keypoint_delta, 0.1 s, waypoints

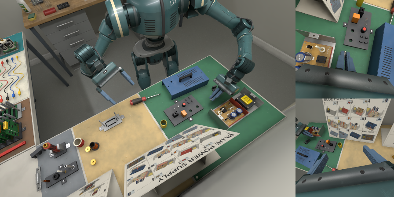R -155 490 337, 61 64 -47, -60 -1 -80, 110. L 290 678 397, -49 82 -29, -50 0 86, 5. Base. Camera 747, -8 85 52, 100 9 0

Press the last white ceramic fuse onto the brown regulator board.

R500500500500500500500500500 L556509485503500497497500506 B500500500
